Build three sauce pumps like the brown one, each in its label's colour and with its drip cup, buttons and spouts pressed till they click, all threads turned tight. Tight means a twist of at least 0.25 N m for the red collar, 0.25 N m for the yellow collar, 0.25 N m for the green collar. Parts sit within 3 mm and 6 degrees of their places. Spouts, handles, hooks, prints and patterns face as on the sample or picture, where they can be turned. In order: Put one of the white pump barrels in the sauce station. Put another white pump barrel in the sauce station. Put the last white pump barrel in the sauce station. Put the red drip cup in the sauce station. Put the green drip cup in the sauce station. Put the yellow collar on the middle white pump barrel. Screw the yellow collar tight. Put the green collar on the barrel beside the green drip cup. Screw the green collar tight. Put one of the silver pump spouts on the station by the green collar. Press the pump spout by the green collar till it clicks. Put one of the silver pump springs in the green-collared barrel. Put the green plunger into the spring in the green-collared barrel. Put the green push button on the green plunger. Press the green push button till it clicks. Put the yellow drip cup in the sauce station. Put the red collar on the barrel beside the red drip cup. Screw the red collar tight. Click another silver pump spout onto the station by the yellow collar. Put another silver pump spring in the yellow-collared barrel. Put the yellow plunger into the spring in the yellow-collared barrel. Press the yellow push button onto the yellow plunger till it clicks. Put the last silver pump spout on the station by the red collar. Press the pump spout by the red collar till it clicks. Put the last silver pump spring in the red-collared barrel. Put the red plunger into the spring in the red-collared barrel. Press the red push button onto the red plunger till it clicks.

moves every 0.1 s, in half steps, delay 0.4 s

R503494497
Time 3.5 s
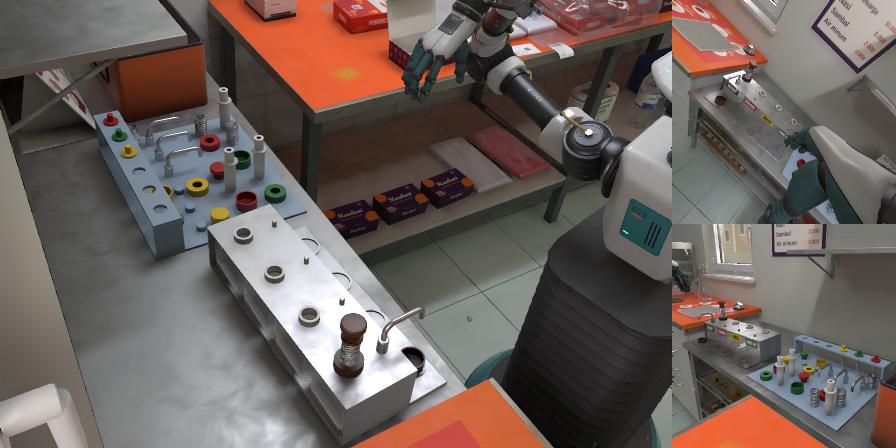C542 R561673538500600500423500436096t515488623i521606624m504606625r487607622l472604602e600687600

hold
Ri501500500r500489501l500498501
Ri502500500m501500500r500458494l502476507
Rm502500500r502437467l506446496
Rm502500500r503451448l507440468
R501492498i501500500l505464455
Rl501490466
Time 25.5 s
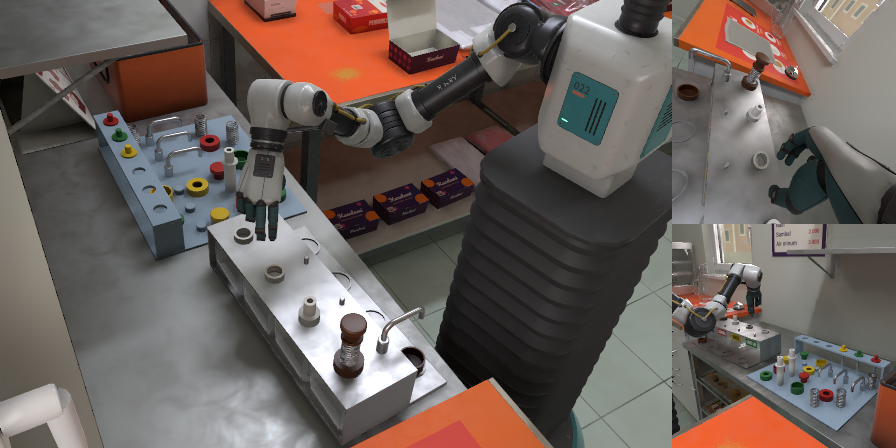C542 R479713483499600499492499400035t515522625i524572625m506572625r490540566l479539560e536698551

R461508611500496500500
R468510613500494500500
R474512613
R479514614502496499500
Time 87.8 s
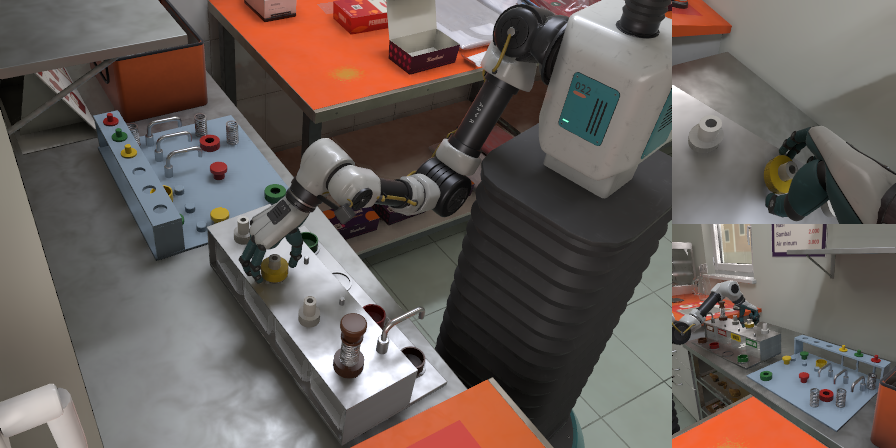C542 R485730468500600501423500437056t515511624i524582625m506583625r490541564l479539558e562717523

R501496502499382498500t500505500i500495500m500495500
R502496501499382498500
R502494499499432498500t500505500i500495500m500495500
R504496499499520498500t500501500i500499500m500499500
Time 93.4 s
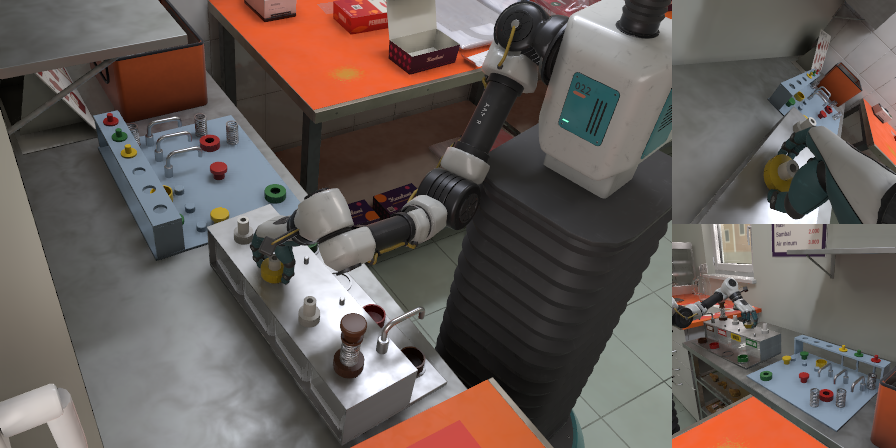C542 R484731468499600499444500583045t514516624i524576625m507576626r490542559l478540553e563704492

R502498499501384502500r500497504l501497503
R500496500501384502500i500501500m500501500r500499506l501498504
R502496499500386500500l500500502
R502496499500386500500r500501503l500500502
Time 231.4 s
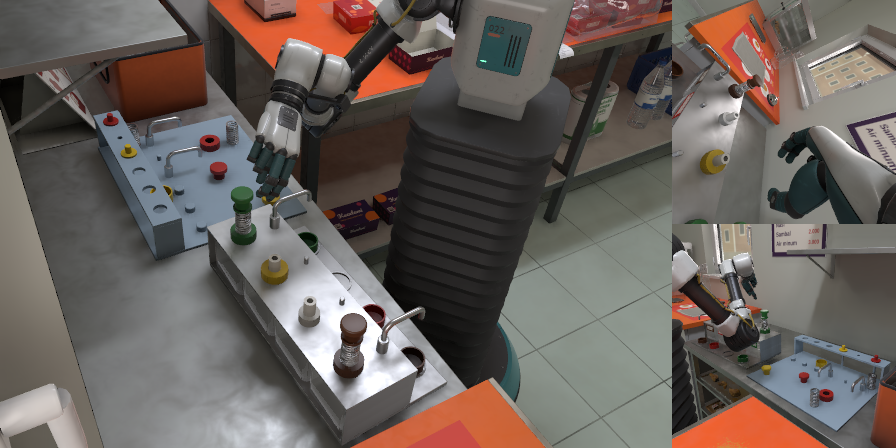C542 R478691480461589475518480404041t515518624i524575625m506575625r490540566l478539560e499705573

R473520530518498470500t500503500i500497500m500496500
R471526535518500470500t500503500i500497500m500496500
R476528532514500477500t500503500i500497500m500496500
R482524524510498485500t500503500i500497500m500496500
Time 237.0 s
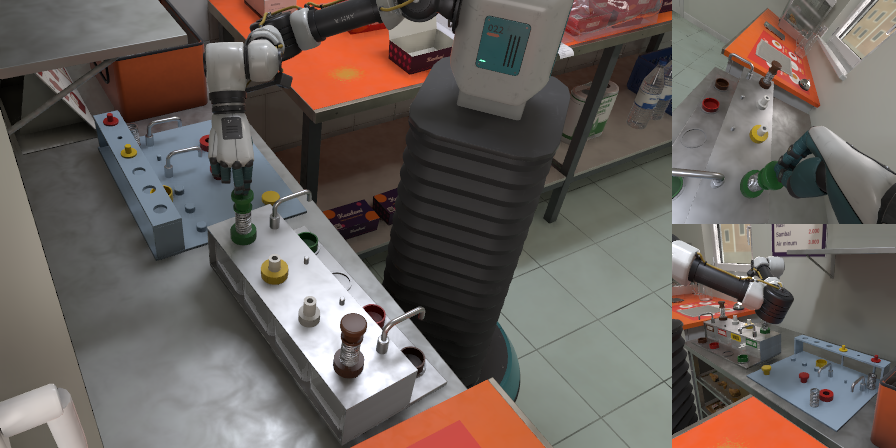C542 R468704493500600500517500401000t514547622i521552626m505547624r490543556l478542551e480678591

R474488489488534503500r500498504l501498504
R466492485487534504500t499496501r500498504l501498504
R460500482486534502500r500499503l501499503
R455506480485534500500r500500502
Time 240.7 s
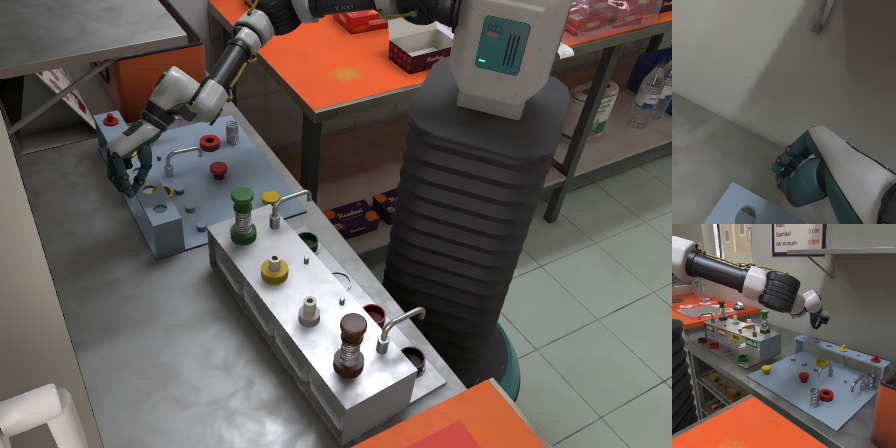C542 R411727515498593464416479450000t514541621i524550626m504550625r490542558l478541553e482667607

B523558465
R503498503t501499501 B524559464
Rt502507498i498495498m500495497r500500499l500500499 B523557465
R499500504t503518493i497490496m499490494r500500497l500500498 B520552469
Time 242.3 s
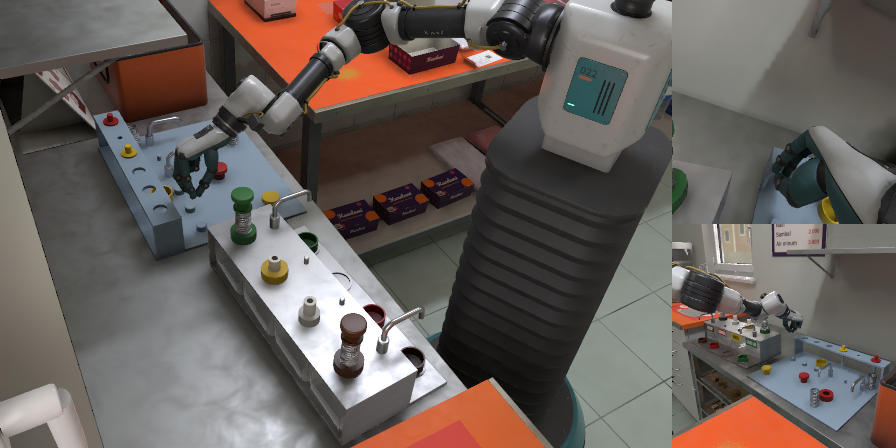C542 R442727516491593465407479469000t515538622i524549625m505549624r490540559l479540553e530667590

Rt500500499i498500500m498500501r500501497l500501498
Rt499495501i499502501m498503502l500501498
R504496501500506500500r500501500l501500500
R504496505499514498500r500499502l500499501
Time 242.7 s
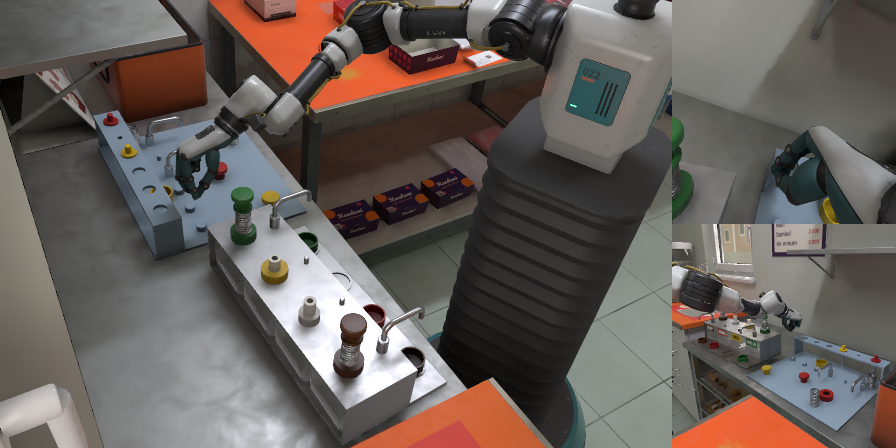C542 R442727515490593465407479469000t516542621i525547624m507547623r490542558l478541552e531667590

R500500515497526497500t500494501i501506501m501507501l500499501
R498502521495532497500t500482502i502521502m501522502r500498503l501497503
R496506528493538498500t500473502i501530501m501533501r500498507l501499504
R495506533493538498500t500476501i500525500m500528500l500499504
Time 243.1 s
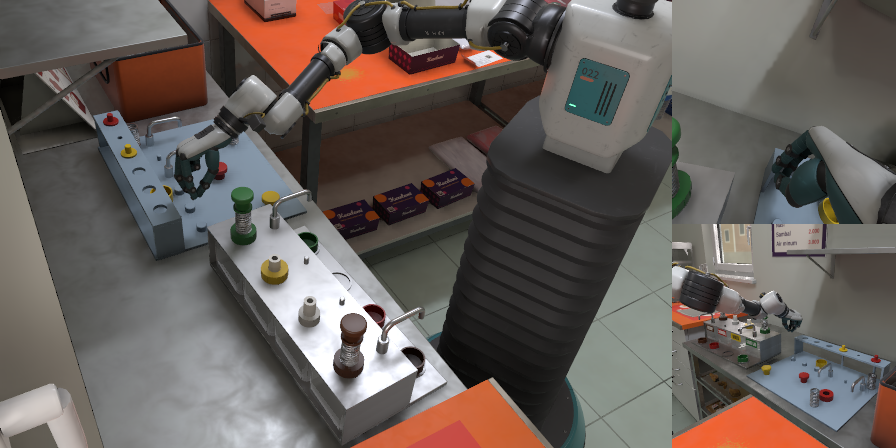C542 R442727516490593465406479472000t515538622i524549625m505549625r490543557l478542551e531668590

R494508537493538498500t500486500i498517499m500515499
R493510540493538498500t500495500i498508499m500505499r500500502l500500502
R494512543491538498500i499504499r500500502
R492514546491538498500l501500502
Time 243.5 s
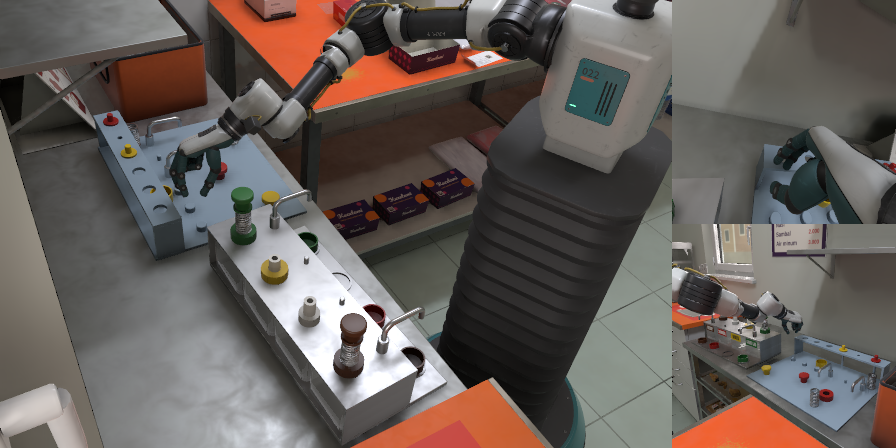C542 R440728520484592465402481495044t515516625i526574627m506577627r490540562l479539555e532669591

R494516552491538496500
R494516558490538495500l500500502
R492518567490538495500l500500501
R487520572491538498500
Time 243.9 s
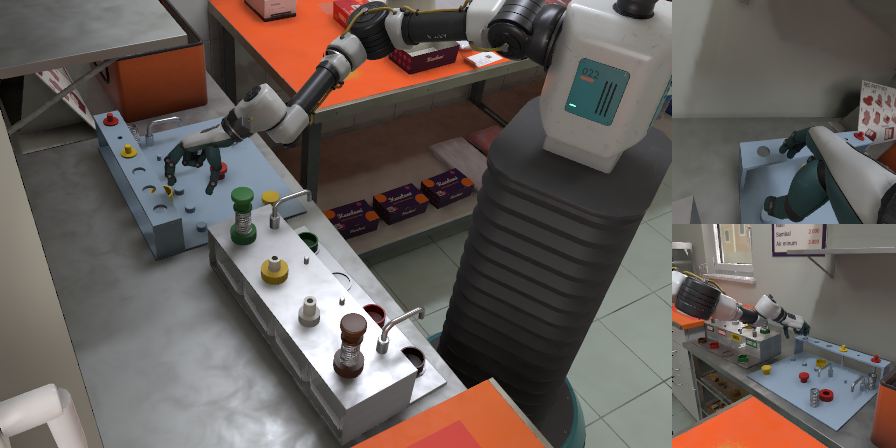C542 R438731529476591465404483522063t515508624i524585626m506586626r490540566l478539558e534672592

R475524574488536501500
R462530571483534507500
R455540552481532505500
R454552528482528503500
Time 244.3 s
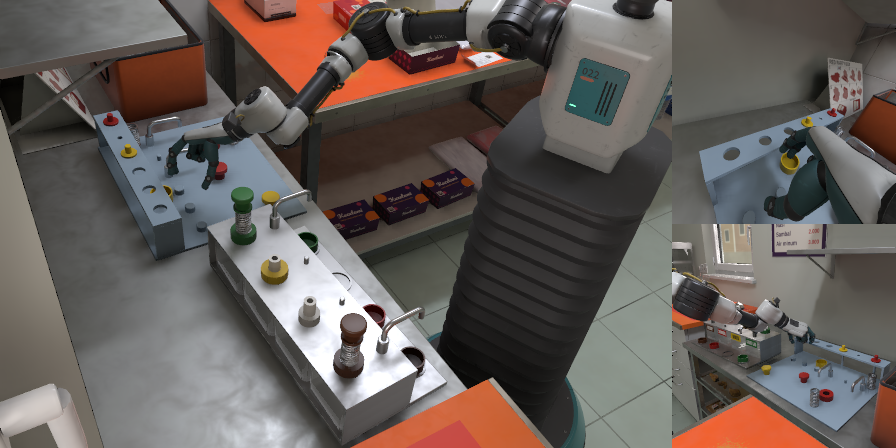C542 R435735541470589466413489548063t515508625i524586626m506586626r490540566l479539559e535673592

R460550505485524500500
R469544492489520499500
R482528488493512498500
R493512491498506499500
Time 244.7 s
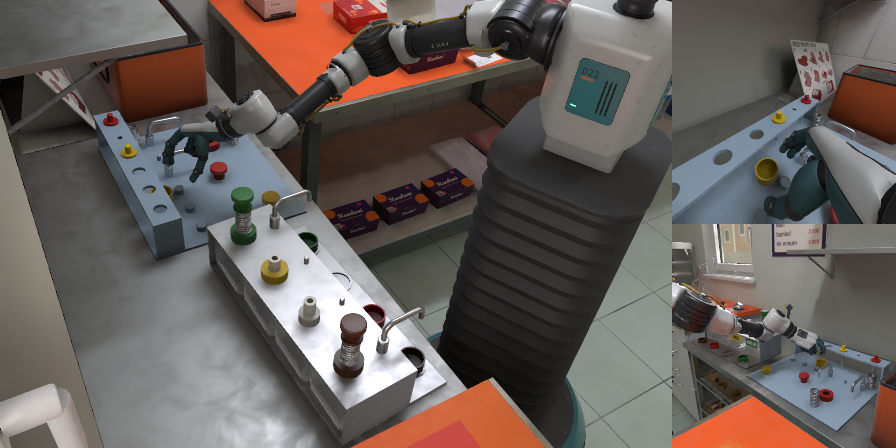C542 R426743554459584464427494568063t515508625i524586626m506586626r490540566l479539559e537688583

hold
hold
hold
R504494499
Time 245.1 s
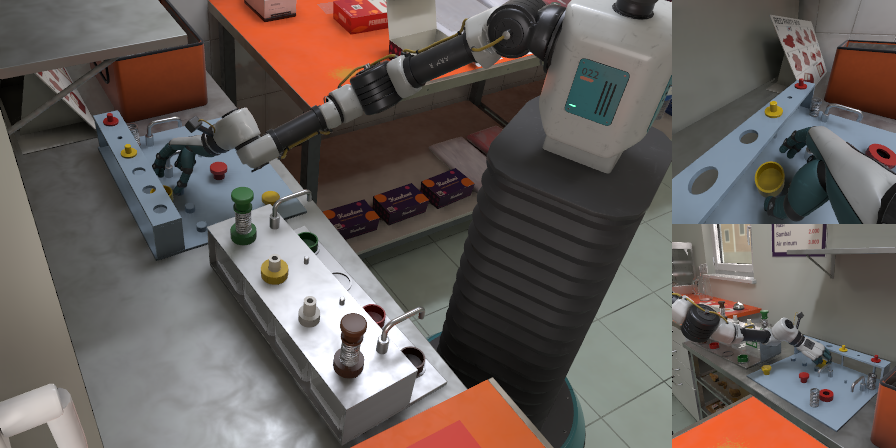C542 R420751553457582463436501576063t515508625i524586626m506586626r490540566l479539559e536695568

R501496498
R496506493
R492516488t500507500i500493500m500493500
R492520486t500502500i500499500m500499500
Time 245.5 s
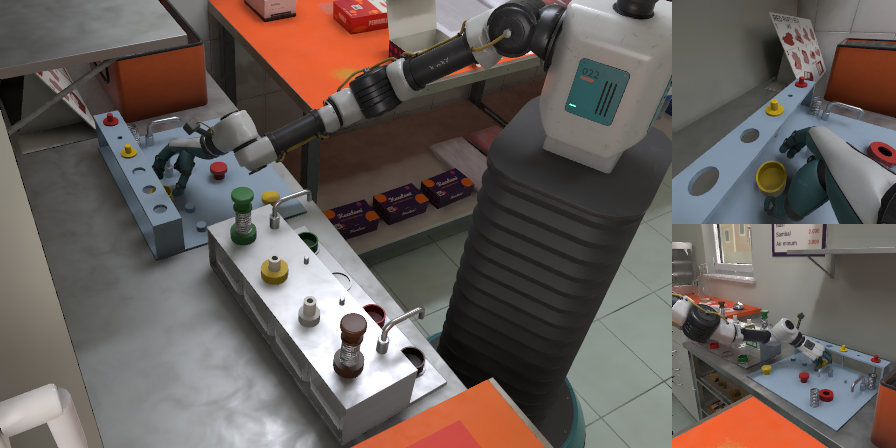C542 R420751553456582463436500577063t515508625i524586626m506586626r490540566l479539559e536695568

R492516488t500506500i500497500m500497499r500500498l500500499
Ri500495500m500494500r500501500l501500500
Ri500495500m500495500
Rt500504500i500495500m500495500r500500501l500500501
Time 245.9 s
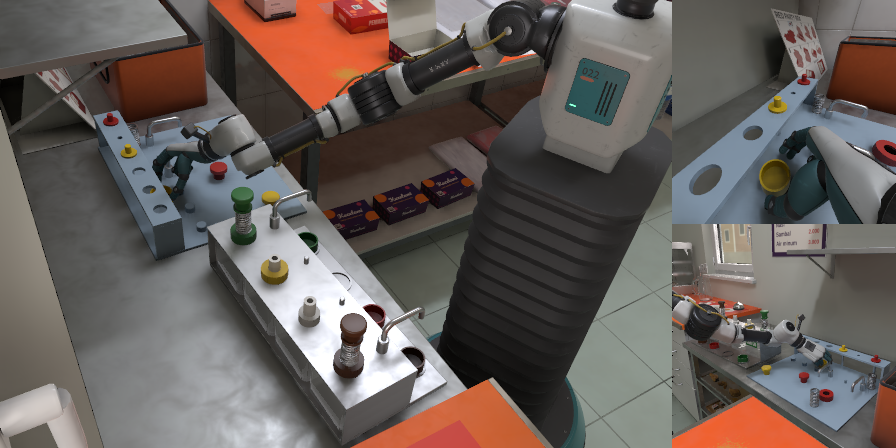C542 R418755551456582463436500577056t515511625i524582626m506582626r490540566l479539559e534696561

Rt500504500i500496500m500497500
R504496499t500501500i500499500m500499500
Rt500505499i500498499m500497499r500500499l500500499
Rt500510498i499496499m500495498r500500497l501500497
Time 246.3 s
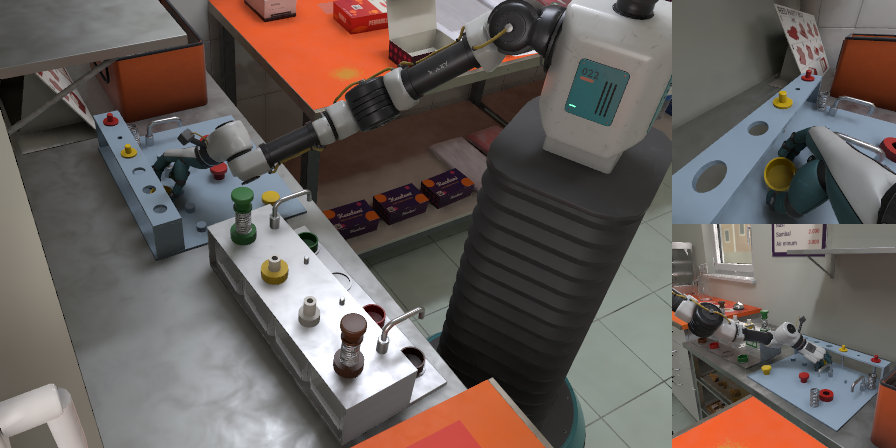C542 R417756551456582463436500577047t515515625i524578626m506578626r490540566l479539559e533696557

Rt501513498i499494499m500494498
Rr500500497l501500497
Rt501513498i500493499m500492498r500500497
Rt500513498r500500497l500500498
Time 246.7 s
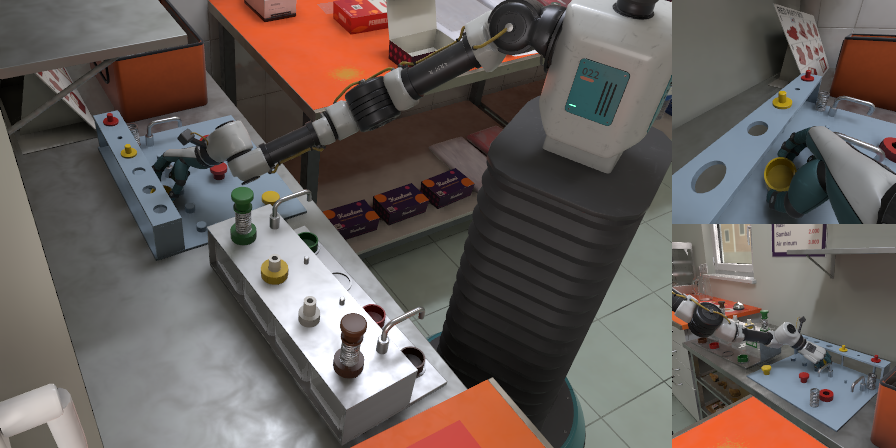C542 R417756551456582464436500577044t515516624i524576625m506576625r490540565l479539558e533696557

R506492498m500493499r500500497l500500498
hold
Rr500500497l500501498
hold
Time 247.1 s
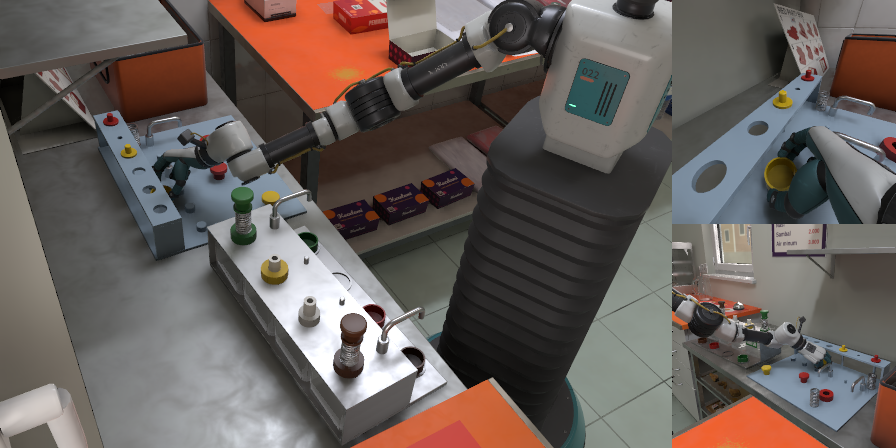C542 R417756550456582464436500577043t515517624i524575625m506576625r490540561l479539555e533696557

hold
R515474510t501513498r499501499l500501498
R526456518
R532450518502496501500
R537460506505492503500r500501499l500501499
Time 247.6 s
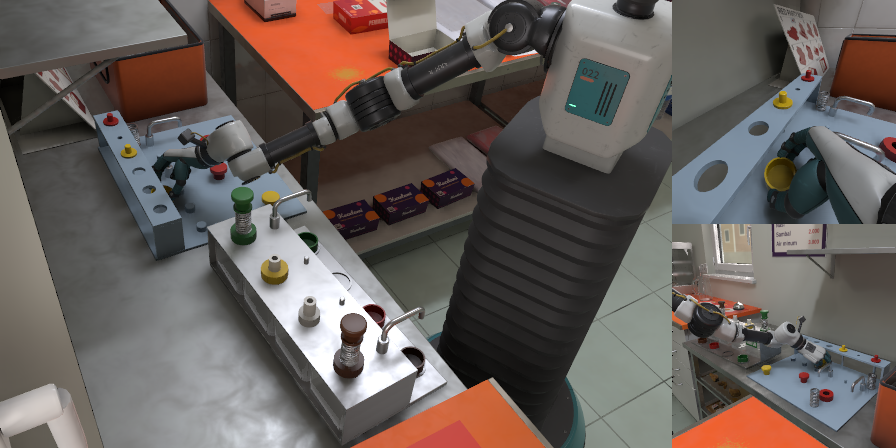C542 R417756550456582463436500577043t515517624i524575625m506576625r491540558l479540553e533696557

R557474482509486504500
R580486460514482504500
R600492449514480504500r500502499
R608490448513482501500
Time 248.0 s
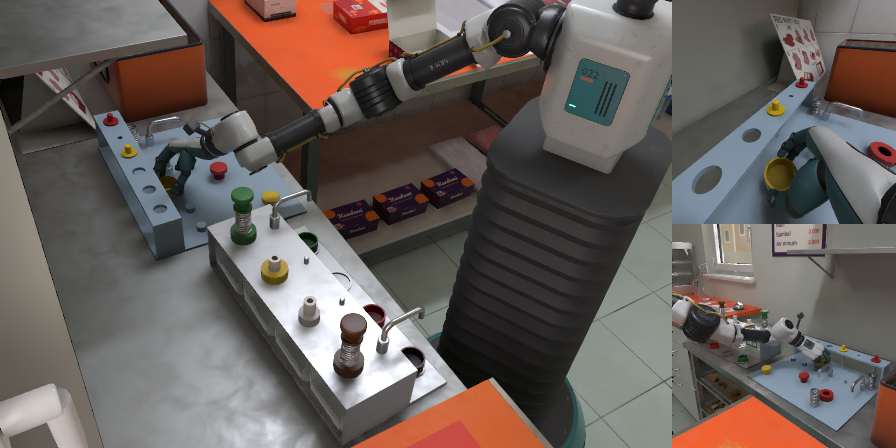C542 R422749553456582464435499576043t515517624i524575625m506576625r490541557l478541551e537693575

R611488452508486500500
R612486455506488498500
R611486458501492498500
R609484458501492496500
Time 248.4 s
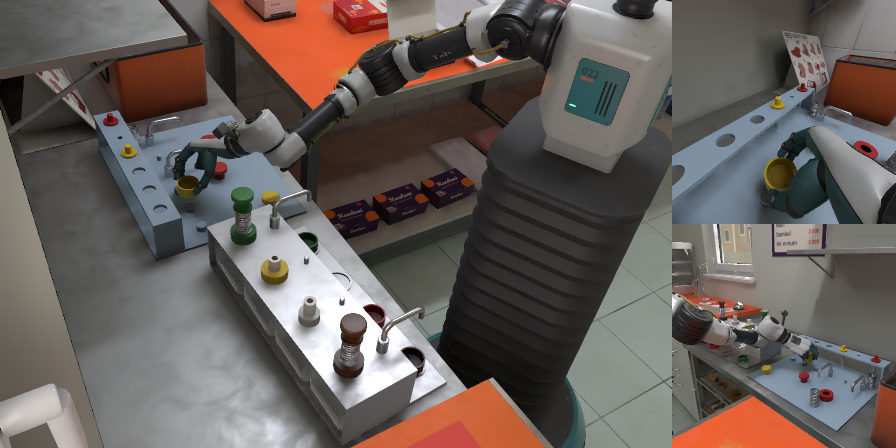C542 R439747546457584466427490567043t515517624i524575625m506576625r490542556l478542550e543687591

R609484458499494496500
R611484458499492496500
R610486456499492498500
R608488455499488498500
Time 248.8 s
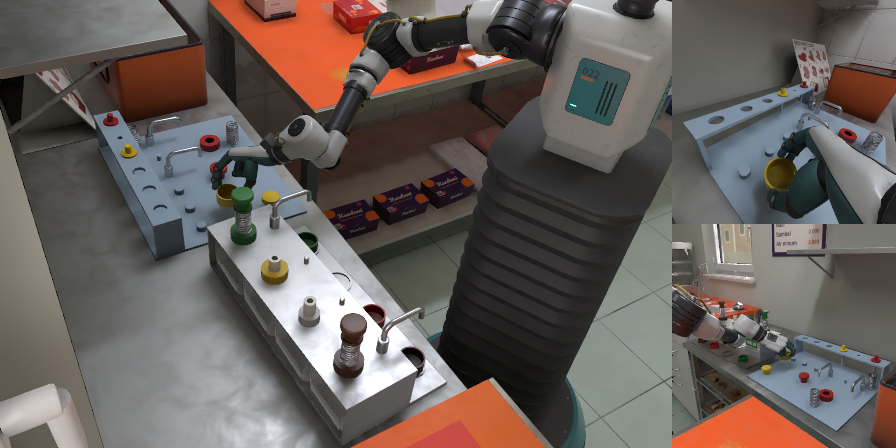C542 R462745538461585466422489562043t515517624i524575625m506576625r490543556l478542550e543675600

R606494449498486499500
R602498444496482501500
R596504435496478501500
R587508427496474501500
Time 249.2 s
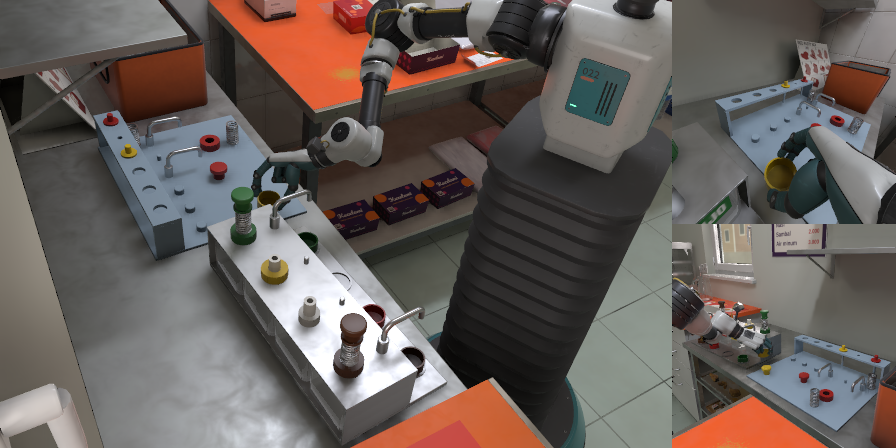C542 R484742530464586464419490558043t515517624i524575625m506576625r490543556l478542550e552681604

R573514413496470499500
R557518402493468496500
R535520396490468493500
R518524397489472491500
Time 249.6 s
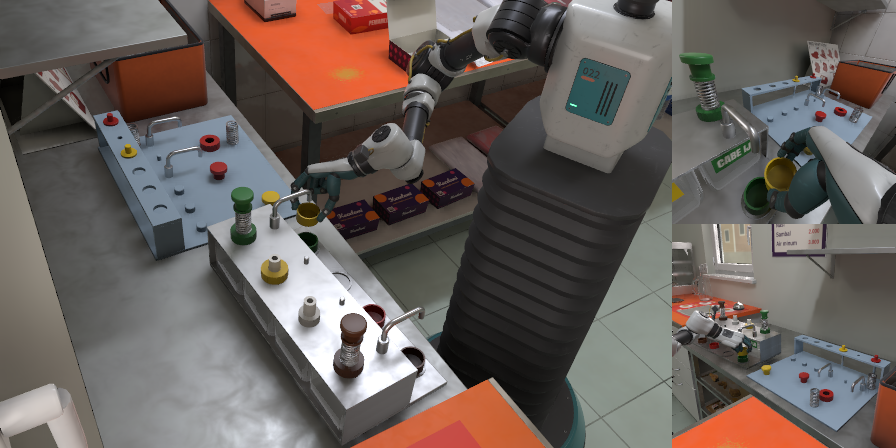C542 R505742519469585458412491547043t515517624i524575625m506576625r490543556l478542550e582705597

R507528417491478492500
R501532444494484493500
R501522473497490497500
hold
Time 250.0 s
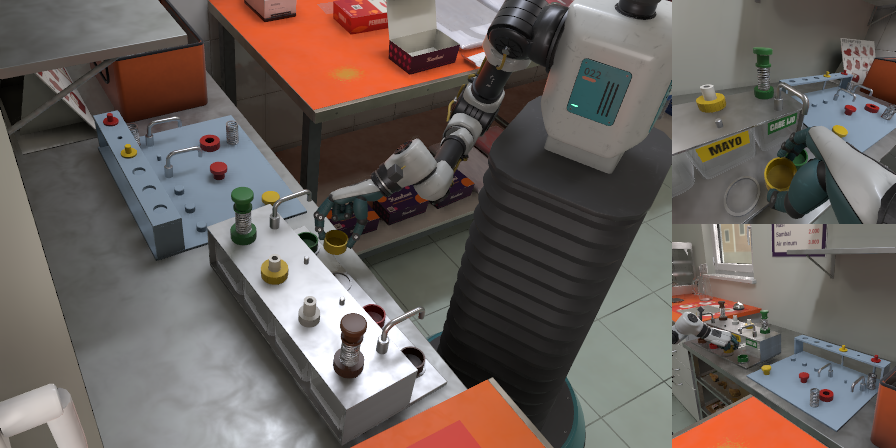C542 R516746499482583448404496527043t515517624i524575625m506576625r490543556l478542550e598718578

hold
hold
R499498498
R497500497
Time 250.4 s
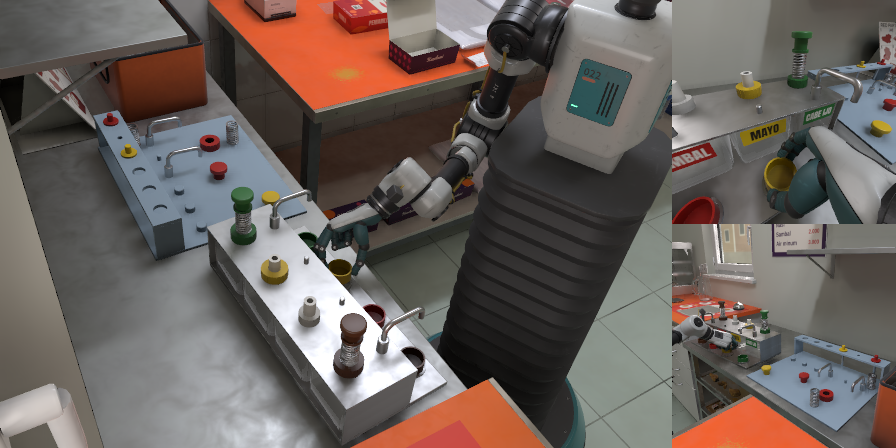C542 R517751489490582444402500518043t515517624i524575625m506576625r490543556l478542550e599721573

R495504495502500499500
R494510493
R496516495t502513498i499494499
R501518498
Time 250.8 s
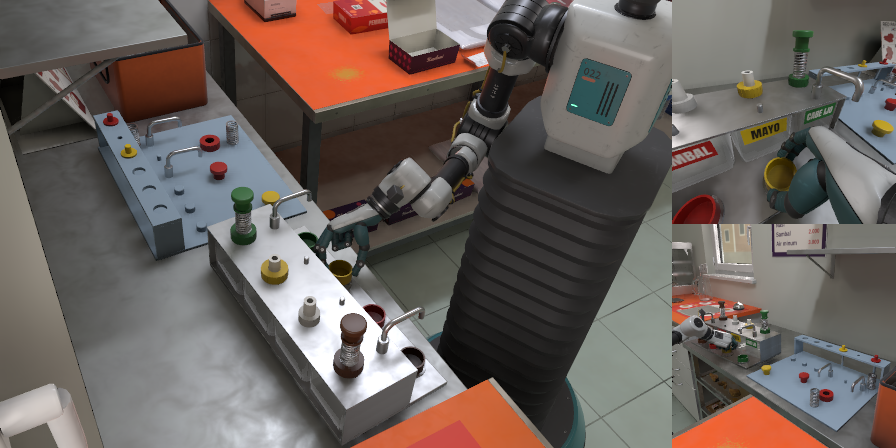C542 R517751490490582444402500518043t515517624i524575625m506576625r490543556l478542550e598721573

R502512499
R502508499
hold
R501504498502500499500
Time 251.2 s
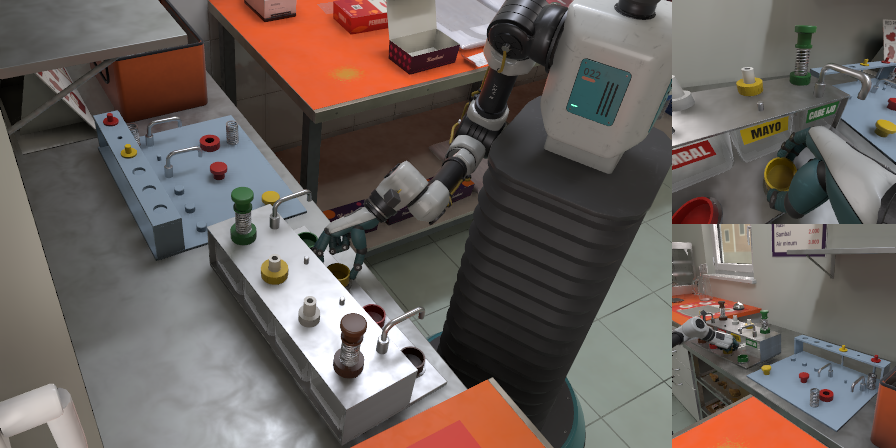C542 R516754489490582444402500518043t516517624i524575625m506576625r490543556l478542550e598721572

hold
hold
R499496498
R499490498t499513498
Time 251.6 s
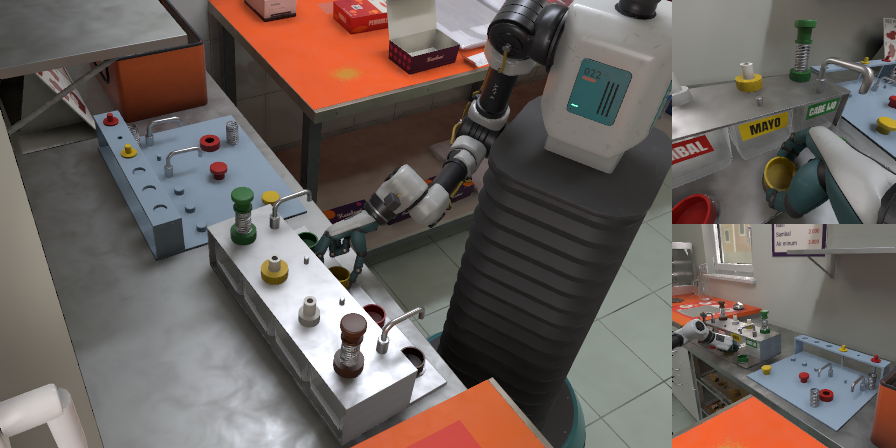C542 R516755489490582444402500518043t517517624i524575625m506576625r490543556l478542550e598721572

R501492498
R503496497
R503504497
R501508498
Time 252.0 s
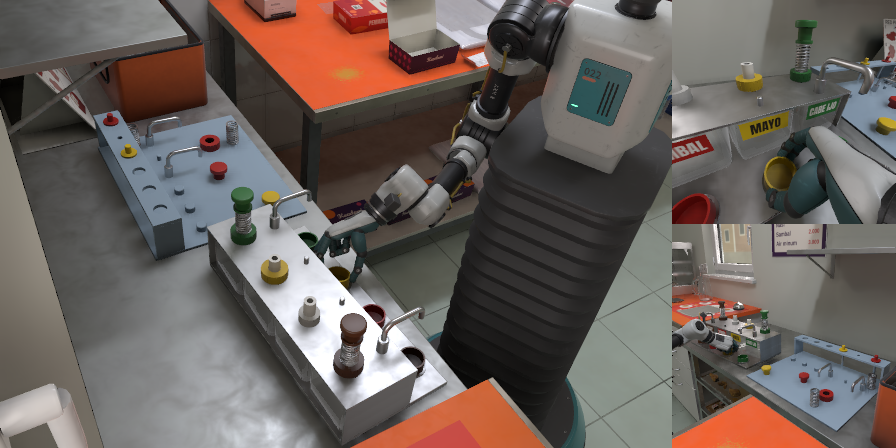C542 R516755489490583445402500518043t517517624i524575625m506576625r490543556l478542550e598721572

hold
hold
hold
R501496498
